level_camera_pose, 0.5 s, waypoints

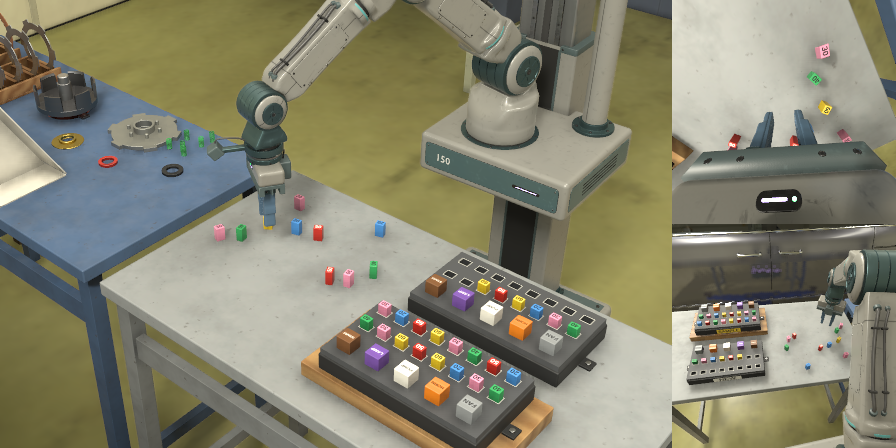R -127 1020 1521, 0 100 -1, -28 1 96, 29. Camera 1107, 0 57 82, 100 0 0
R468755630500600499472501596029

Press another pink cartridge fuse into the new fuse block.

R444760641501600499452501588029
